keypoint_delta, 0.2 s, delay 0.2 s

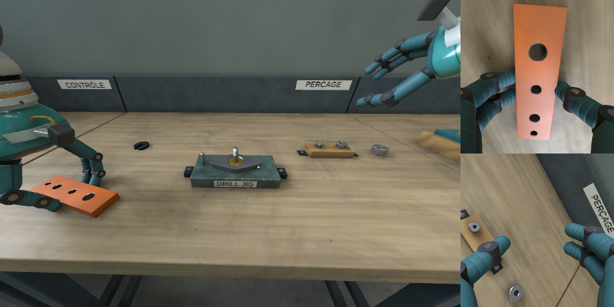R 290 49 342, -22 58 78, 47 -64 61, 60, tips 0 -39 145, 12 38 146, -12 38 146. L -279 198 193, 0 100 0, -30 0 -95, 39, tips 0 27 145, 12 -29 146, -12 -29 146. Base. Head 0 32. Camera 1064, 0 53 85, 100 0 0

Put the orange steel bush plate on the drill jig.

R500500500498503498502497504t500500500i500500500m500500500 L507471501505501514495501484t500470486i500523492m500523492 B500500500 E500499
